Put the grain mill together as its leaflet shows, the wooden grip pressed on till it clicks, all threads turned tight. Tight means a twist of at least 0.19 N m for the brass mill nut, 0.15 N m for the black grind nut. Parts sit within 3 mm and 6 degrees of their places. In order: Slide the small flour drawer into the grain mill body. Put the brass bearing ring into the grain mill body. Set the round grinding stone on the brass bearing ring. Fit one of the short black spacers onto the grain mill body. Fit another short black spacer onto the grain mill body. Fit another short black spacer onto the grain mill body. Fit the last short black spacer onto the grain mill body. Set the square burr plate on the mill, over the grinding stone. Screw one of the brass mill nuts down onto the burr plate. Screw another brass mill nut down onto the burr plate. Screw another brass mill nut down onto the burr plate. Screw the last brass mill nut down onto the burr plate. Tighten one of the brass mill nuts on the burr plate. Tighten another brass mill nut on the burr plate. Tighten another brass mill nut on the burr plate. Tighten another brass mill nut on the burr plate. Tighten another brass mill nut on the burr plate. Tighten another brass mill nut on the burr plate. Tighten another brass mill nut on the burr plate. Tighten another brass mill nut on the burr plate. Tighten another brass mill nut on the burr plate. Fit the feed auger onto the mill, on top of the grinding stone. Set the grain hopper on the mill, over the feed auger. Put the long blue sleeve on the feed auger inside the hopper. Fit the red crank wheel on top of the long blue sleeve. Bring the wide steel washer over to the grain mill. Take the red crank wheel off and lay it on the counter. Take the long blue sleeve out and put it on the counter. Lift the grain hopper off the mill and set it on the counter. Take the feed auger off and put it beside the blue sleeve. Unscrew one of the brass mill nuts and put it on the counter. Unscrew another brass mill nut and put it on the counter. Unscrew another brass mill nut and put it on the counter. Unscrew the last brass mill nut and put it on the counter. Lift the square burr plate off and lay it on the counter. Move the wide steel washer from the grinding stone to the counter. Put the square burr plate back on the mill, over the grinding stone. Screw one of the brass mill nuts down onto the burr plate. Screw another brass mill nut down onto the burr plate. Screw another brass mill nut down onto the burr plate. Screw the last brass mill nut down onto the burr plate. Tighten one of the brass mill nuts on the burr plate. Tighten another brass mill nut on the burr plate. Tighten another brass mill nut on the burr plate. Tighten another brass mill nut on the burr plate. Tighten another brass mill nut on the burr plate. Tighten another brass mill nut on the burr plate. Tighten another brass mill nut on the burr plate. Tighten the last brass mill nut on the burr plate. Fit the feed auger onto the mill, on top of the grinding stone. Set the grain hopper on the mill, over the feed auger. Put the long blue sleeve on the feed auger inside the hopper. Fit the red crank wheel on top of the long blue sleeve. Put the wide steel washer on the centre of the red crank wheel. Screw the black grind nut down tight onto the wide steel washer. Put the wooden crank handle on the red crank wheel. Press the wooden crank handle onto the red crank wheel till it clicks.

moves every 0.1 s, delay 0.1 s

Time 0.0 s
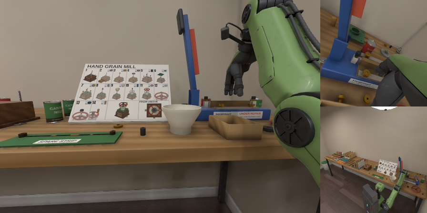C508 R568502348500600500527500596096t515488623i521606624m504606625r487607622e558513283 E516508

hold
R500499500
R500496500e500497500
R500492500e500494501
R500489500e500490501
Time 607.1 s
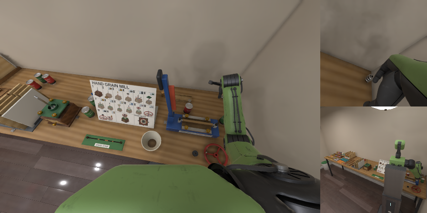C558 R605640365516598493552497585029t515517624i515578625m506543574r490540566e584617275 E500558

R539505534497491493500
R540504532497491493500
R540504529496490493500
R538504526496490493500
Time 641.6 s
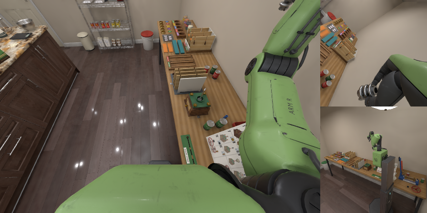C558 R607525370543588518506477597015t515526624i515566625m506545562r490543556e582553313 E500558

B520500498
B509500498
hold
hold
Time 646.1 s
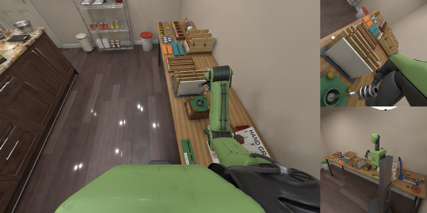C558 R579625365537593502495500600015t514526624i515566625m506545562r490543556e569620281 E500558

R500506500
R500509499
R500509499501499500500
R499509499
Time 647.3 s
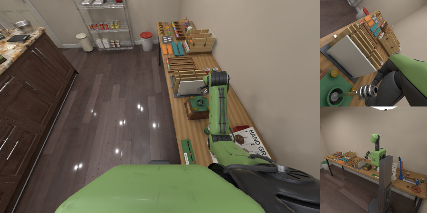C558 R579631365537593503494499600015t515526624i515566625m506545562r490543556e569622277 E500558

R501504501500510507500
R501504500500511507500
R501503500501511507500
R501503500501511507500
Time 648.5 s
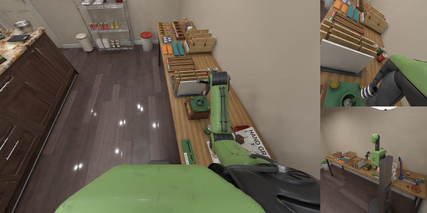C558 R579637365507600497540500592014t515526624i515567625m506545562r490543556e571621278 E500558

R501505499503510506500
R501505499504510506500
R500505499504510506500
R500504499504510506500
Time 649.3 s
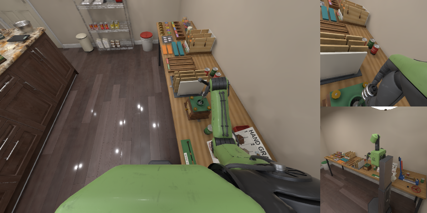C558 R579641365489599510565500576014t515527624i515567625m506545562r490543556e572623273 E500558

R501506498506510506500
R500507499506509506500
R500507499507508506500
R500507498508508506500
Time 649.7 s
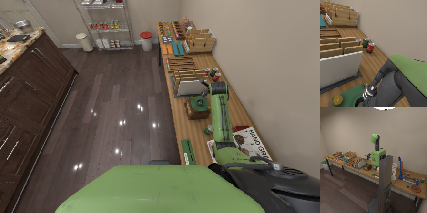C558 R579644365482596520575500566014t515527624i515567625m506545562r490543556e573625269 E500558

R500509498508508507500
R500513498508507506500
R500522499505503504500
R500530500503499502500
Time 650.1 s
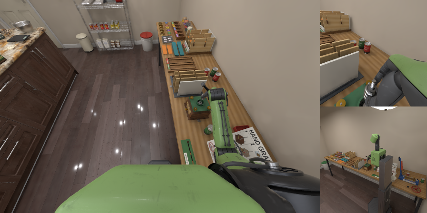C558 R580650365476591533581500558014t515527624i515567625m506545562r490543556e574627262 E500558

R500530500
R500523500501498500500
R500512500
hold
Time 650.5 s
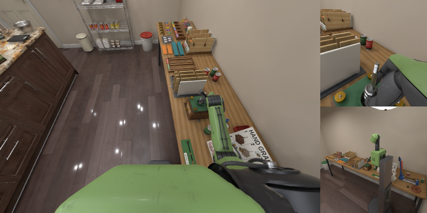C558 R580660365474591534580500560014t515527624i515567625m506545562r490543556e573628259 E500558

hold
hold
Rt500505499i501495499
R499498500t499500500i500499500
R499497500t500498500i500501500
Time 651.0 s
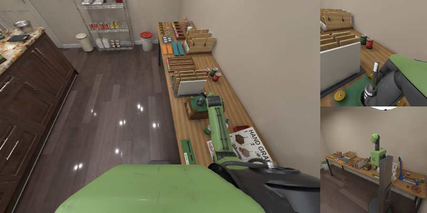C558 R580660365475591534580500560015t515526624i515567625m506545562r490543556e573628259 E500558

R500495500t501497500i500503500
R500487500500501500500t501497500i500504500
R499477499500502500500t500494500i500507500m500499503r500499502
R499467500500503500500m500499506r500499505
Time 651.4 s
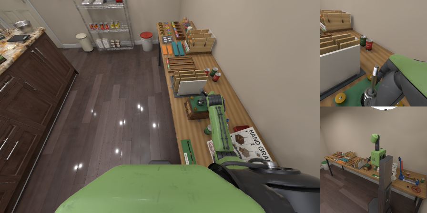C558 R580656365475591534580500560020t515523624i515571625m506545562r490543556e574628260 E500558

R499460500500504500500r500499506
R499456500499504500500m500500506r500499505
R500456500499504500500m500500506r500499505
R500460500500504500500m500499505r500498504
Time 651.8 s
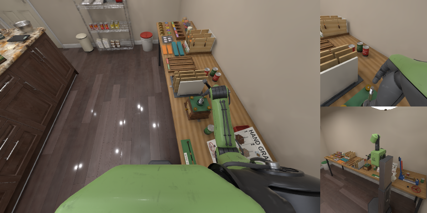C558 R580639365477591535583500555026t514519624i515575625m506544570r490542562e575626264 E500558

R500466500500503500500r500499503
R499480500
R499492500m500500501
hold
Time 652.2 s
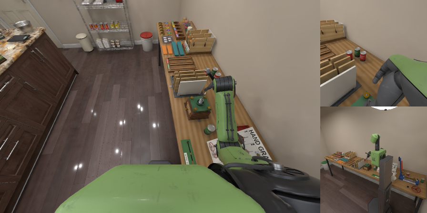C558 R580628365478591536585500552026t514518624i515576625m506543574r490540566e577623270 E500558

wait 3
R500501500
hold
R500501500
hold
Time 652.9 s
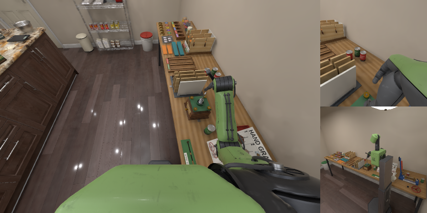C558 R580628365478591536585500552026t514518624i515576625m506543574r490540566e577623270 E500558

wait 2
Rt500498501i500503500m500500501
Rt500485501i501518498m499503509r500500506
Rt500467497i503536492m498527534r498509529
Rt500456487i505543486m497565538r496547548
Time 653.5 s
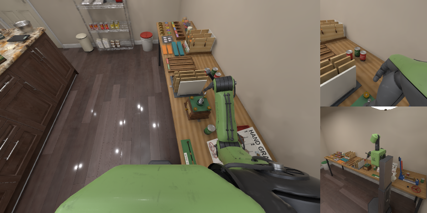C558 R580628365478591536585500552052t514503625i516594623m505548588r490540576e577623270 E500558

Rt500461483i505535484m499579522r496581534
Rt499477485i504520488m500557501r496575510
Rt501490491m500526493r502546490
Rt501497496m500510495r502518491
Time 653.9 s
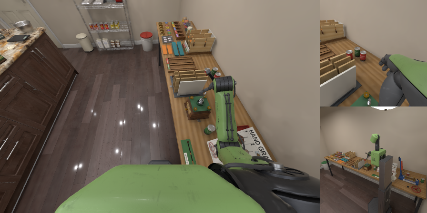C558 R580628365478591536585500552096t514466609i521628608m504623612r485619611e577623270 E500558

hold
R500492500500501500500t500504505i500495505m500497504r501497504
R499478500500502500500t500504505m500496504r500496504
R499475500t500504504m500495504r500495504
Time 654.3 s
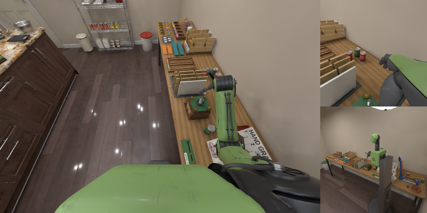C558 R580626365478591536586500552096t515466609i521627609m504627611r487628608e577623271 E500558

Rt500504502m500499500r500497502
R500497500t500506503i500496502m500497501
Rt500501500i500498502m500498502
Rt500502501i500497502m500499501
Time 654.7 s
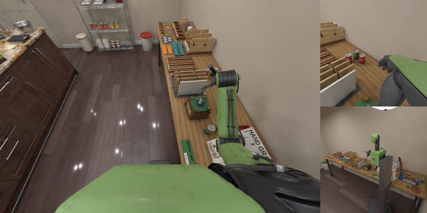C558 R580620365479591536586500551096t515472613i521623613m504624613r487624611e577621274 E500558

Rt500498499i500500501m500500501 B500500496
Rt500503502i500497502m500499501 B500500486
Rt500512507i500492504m500495502 B500500470
R501500499t500499500i500499500m500499500 B500500454
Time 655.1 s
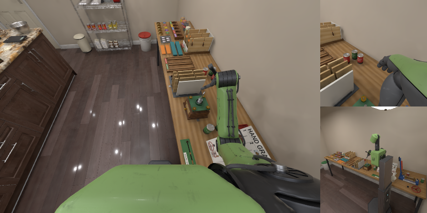C558 R580620364479591536586500551096t515473614i521620615m504622615r488623611e577621275 E500558

Rt500496498i500504498m500502500 B500500441
Rm500503499 B500500433
R501500499500501500500 B500500428
B500500427
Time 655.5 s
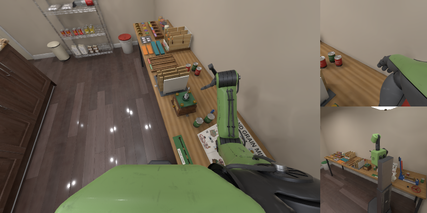C558 R580620364479591536586500551096t515471614i521622614m504623615r488623611e575621276 E500558

B500500430
R499499500500500500500 B500500437
B500500447
B500500460
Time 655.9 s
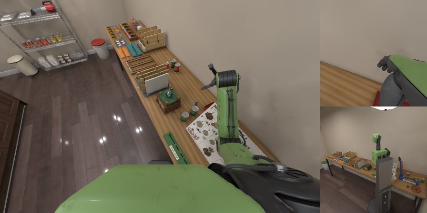C558 R580620364479591536587500550096t515471613i521623614m504623615r488623611e577621274 E500558

B500500476
R498500501 B499500491
B493500499
B483500500
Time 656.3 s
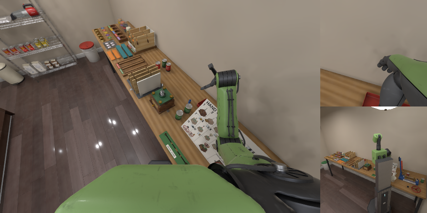C558 R579621364479591536586500550096t515471613i521623614m504623615r488623611e577621274 E500558

B472500498
B462500496
B453500495
B445500495
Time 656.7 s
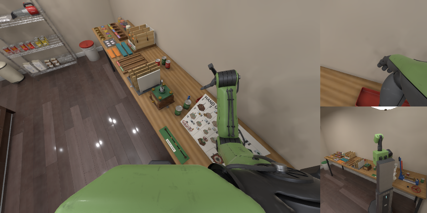C558 R580621364479591536586500550096t515471613i521623614m504623615r488623611e577621277 E500558

B439500494
B435500493
B432501492
B430501492
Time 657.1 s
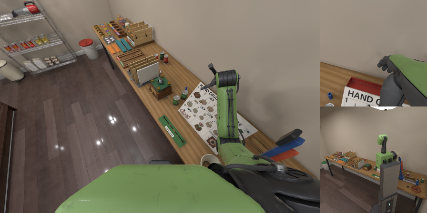C558 R580620364479591536586500550096t515471613i521623614m504623615r488623611e577621278 E500558

B430501494
B433500495
B437500495
B443500494
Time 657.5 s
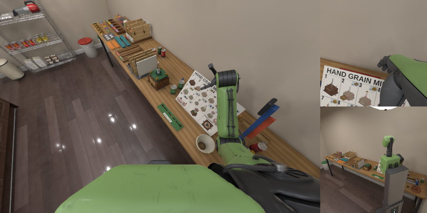C558 R580620365479591537586500550096t515471613i521623614m504623615r488623611e577621275 E500558

B449500494
B458500495
B467500497
B478500498
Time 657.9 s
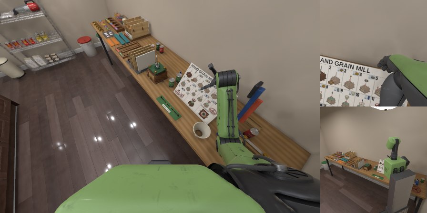C558 R580620365479590537586500550096t515471613i521623614m504623615r488623611e577621276 E500558

B488500499
hold
hold
hold
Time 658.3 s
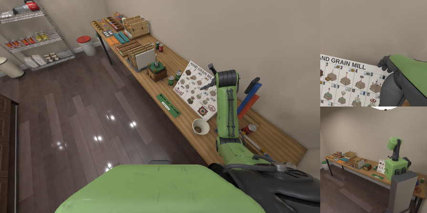C558 R580620365479591537586500550096t515471613i521623614m504623615r488623611e577621275 E500558

hold
hold
R498513492498496497500
R497529486495492495500
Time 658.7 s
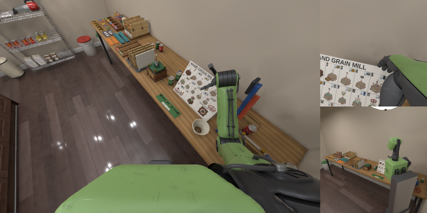C558 R580621365479591536586500551096t515471613i521623614m504623615r488623611e577621275 E500558

R496540480494489493500
R495542476494488493500
R494543472493487492500
R494541470493486492500
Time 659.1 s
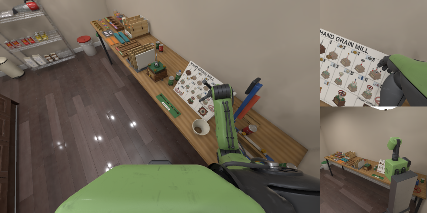C558 R578637355483595525577497564096t515471613i521623614m504623615r488623611e577626263 E500558

R494540469493486493500
R494539467493487493500
R494538465493487494500
R494536464493486494500
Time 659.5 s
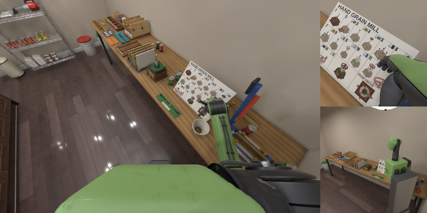C558 R576654341490599512562496578096t515471613i521623614m504623615r488623611e577629247 E500558

R493532464494487494500
R494529465494487495500
R495524470495490496500
R496517477496492497500
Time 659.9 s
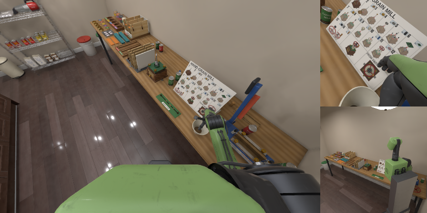C558 R575668326498600502546499589096t515471613i521623614m504623615r488623611e577630231 E500558

R497509487
hold
R499501500500500500500
hold
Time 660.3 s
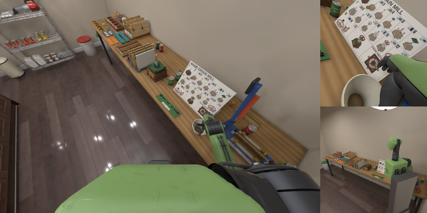C558 R574671321500600500541500591096t515471613i521623614m504623615r488623611e577629225 E500558

R500502501500499500500
R501514501500498500500
R501527501500497500500
R501530501500496500500
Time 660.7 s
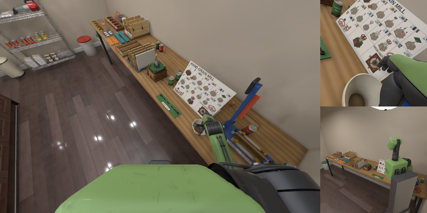C558 R574675321500600500539500592096t515471613i521623614m504623615r488623611e576629225 E500558

R500524501
R500514500500498500500
hold
hold
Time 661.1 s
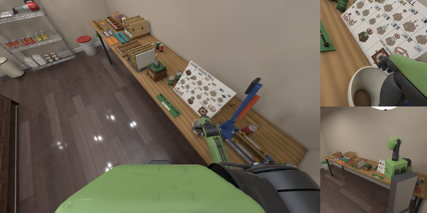C558 R574683321500600500535500594096t515471613i521623614m504623615r488623611e574630225 E500558

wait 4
R501499500
hold
R500500500
hold
